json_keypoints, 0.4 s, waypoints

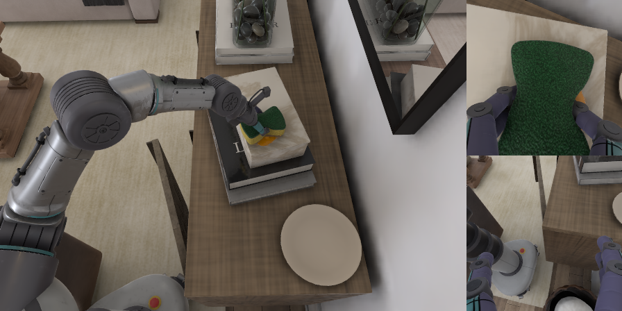R 298 -47 235, -20 71 -68, 95 30 3, 83, tips 0 -50 96, 8 49 97, -8 49 97. L 415 454 166, 53 22 -82, 39 -92 0, 27, tips 0 19 95, 8 -19 97, -8 -18 96. Camera 361 59 723, -2 49 -87, 100 2 -1
{"right": {"points": [322.7, -132.3, 316.5, 249.1, -62.8, 233.9, 347.6, -32.0, 236.6], "thumb": [0.0, -49.8, 96.1], "index": [7.6, 49.0, 96.9], "middle": [-7.6, 49.0, 96.9]}, "left": {"points": [351.6, 427.8, 263.9, 424.1, 432.8, 165.6, 406.0, 475.8, 165.5], "thumb": [0.0, 19.3, 95.0], "index": [7.6, -19.0, 96.6], "middle": [-7.6, -18.3, 96.2]}}

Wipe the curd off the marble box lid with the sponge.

{"right": {"points": [322.5, -132.5, 316.5, 249.0, -62.9, 233.9, 347.5, -32.2, 236.6]}, "left": {"points": [364.4, 407.8, 273.0, 434.2, 419.7, 174.8, 421.9, 449.0, 174.8], "thumb": [0.0, 6.7, 91.2], "index": [7.6, -7.8, 93.6], "middle": [-7.6, -8.4, 93.4]}}
